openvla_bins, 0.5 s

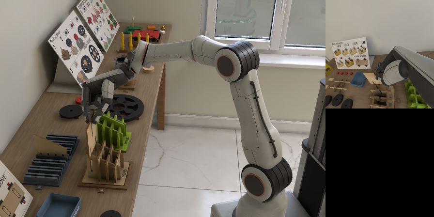R -239 33 1480, -17 95 -25, -97 -12 20, 0, tips 21 56 176, 23 76 178, 9 64 89, -14 61 80, -31 59 72. Base. Camera 1023, 1 -86 -52

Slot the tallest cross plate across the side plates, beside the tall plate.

128 136 133 128 128 128 0 128 128 128 128 128 128 128 128 128 128 128 128 128 128 128 128 128 128
